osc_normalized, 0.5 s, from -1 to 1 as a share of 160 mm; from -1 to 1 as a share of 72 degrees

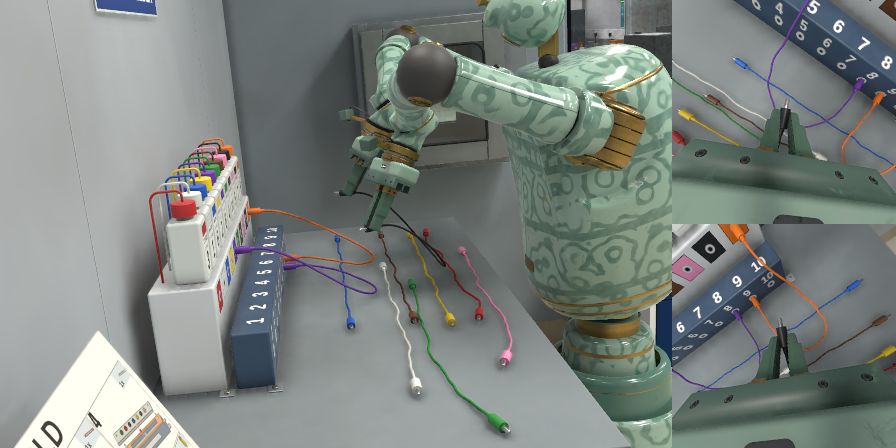R 497 -145 172, 48 -14 -87, -38 -92 -6, 12. L 467 52 143, 45 19 -87, 37 -93 -1, 12. Base. Camera 552 1420 504, -1 -97 -25, -100 3 -9

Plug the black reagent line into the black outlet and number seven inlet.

[0.685, 0.128, -0.089, 0.013, -0.011, 0.216, 0.99, 0.518, -0.299, -0.319, -0.002, 0.004, -0.212, 0.99, 0.000, 0.000, 0.000]
